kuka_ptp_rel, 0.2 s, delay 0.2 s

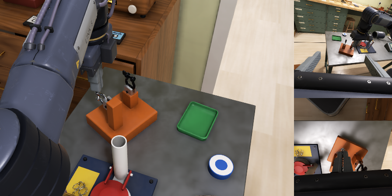R joints 53 56 93 110 -69 97 -81, 409 -224 124, 0 0 -100, 70 72 0, 2. L joints -9 -2 -7 115 51 54 92, 408 77 315, 31 -85 -43, -89 -41 17, 110. Torso joints 455. Camera 267 -667 555, 36 60 -72, 87 -49 3

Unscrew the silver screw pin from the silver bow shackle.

R: GRIP(17.0)
